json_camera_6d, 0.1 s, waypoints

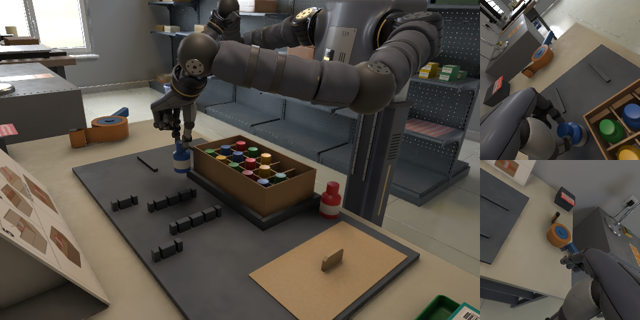R -132 -292 1119, -3 91 41, -91 15 -38, 96, tips 15 -12 123, 21 106 124, 4 106 125, -13 107 122, -28 104 102. L -130 -42 747, -3 91 41, 62 34 -71, 9, tips 15 -29 124, 16 -62 125, 6 -44 71, -10 -40 63, -21 -39 56. Base. Camera 386, 3 -91 -41
{"right": {"position": [-0.132, -0.292, 1.119], "rotation": [0.409, 0.383, -0.828, -0.912, 0.146, -0.383], "gripper": 0.096, "thumb": [0.015, -0.012, 0.123], "index": [0.021, 0.106, 0.124], "middle": [0.004, 0.106, 0.125], "ring": [-0.013, 0.107, 0.122], "little": [-0.028, 0.104, 0.102]}, "left": {"position": [-0.130, -0.042, 0.747], "rotation": [0.783, -0.230, 0.578, 0.621, 0.336, -0.708], "gripper": 0.009, "thumb": [0.015, -0.029, 0.124], "index": [0.016, -0.062, 0.125], "middle": [0.006, -0.044, 0.071], "ring": [-0.010, -0.040, 0.063], "little": [-0.021, -0.039, 0.056]}, "base": [0.000, 0.000, 0.000]}

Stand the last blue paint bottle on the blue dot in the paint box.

{"right": {"position": [-0.131, -0.292, 1.120], "rotation": [0.409, 0.383, -0.828, -0.912, 0.146, -0.383], "gripper": 0.096, "thumb": [0.015, -0.012, 0.123], "index": [0.021, 0.106, 0.124], "middle": [0.004, 0.106, 0.125], "ring": [-0.013, 0.107, 0.122], "little": [-0.028, 0.104, 0.102]}, "left": {"position": [-0.119, -0.083, 0.727], "rotation": [0.779, -0.233, 0.582, 0.626, 0.335, -0.704], "gripper": 0.000, "thumb": [0.016, -0.041, 0.121], "index": [0.017, -0.052, 0.122], "middle": [0.006, -0.044, 0.070], "ring": [-0.010, -0.040, 0.062], "little": [-0.020, -0.040, 0.054]}, "base": [0.000, 0.000, 0.000]}
